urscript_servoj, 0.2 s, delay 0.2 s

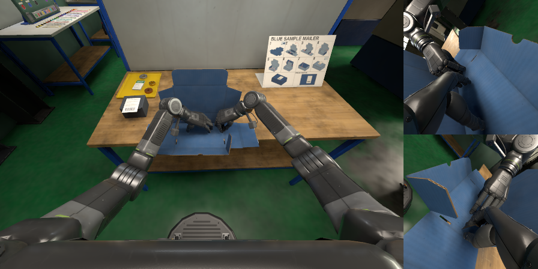R joints 50 23 -43 70 76 -74 -69, 542 -108 869, 15 1 -99, -2 100 1, 0, tips 19 39 125, 27 51 125, 5 51 123, -12 49 121, -27 50 109. L joints 39 4 -25 75 48 -81 -68, 532 14 866, 25 -2 -97, 0 100 -2, 96, tips 15 9 123, 21 -100 126, 4 -106 126, -13 -106 122, -28 -104 103. Torso joints 344. Base. Head 0 52. Camera 71 0 1428, 61 0 -79, 0 -100 0
servoj([0.8678, 0.4073, -0.7582, 1.2146, 1.3346, -1.2977, -1.2001]) # right
rq_move(255) # right
set_thumb([0.019, 0.039, 0.125]) # right
set_index([0.027, 0.051, 0.125]) # right
set_middle([0.005, 0.051, 0.123]) # right
set_ring([-0.012, 0.049, 0.121]) # right
set_little([-0.027, 0.050, 0.109]) # right
servoj([0.6753, 0.0638, -0.4288, 1.3107, 0.8386, -1.4069, -1.1931]) # left
rq_move(0) # left
set_thumb([0.015, 0.009, 0.123]) # left
set_index([0.021, -0.100, 0.126]) # left
set_middle([0.004, -0.106, 0.126]) # left
set_ring([-0.013, -0.106, 0.122]) # left
set_little([-0.028, -0.104, 0.103]) # left
set_torso([0.344])
set_base([0.000, 0.000, 0.0000])
set_head([-0.0008, 0.9001])

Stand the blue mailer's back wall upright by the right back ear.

servoj([0.8551, 0.4056, -0.7679, 1.2017, 1.3309, -1.2996, -1.2128]) # right
set_thumb([0.018, 0.069, 0.110]) # right
set_index([0.020, 0.037, 0.118]) # right
set_middle([0.005, 0.047, 0.121]) # right
set_ring([-0.012, 0.045, 0.120]) # right
servoj([0.7404, 0.2732, -0.5237, 1.4408, 1.0259, -1.4446, -1.0046]) # left
rq_move(20) # left
set_thumb([0.015, 0.003, 0.125]) # left
set_index([0.021, -0.098, 0.126]) # left
set_middle([0.004, -0.102, 0.125]) # left
set_ring([-0.012, -0.099, 0.122]) # left
set_little([-0.028, -0.099, 0.106]) # left
set_torso([0.343])
set_base([0.000, 0.000, 0.0002])
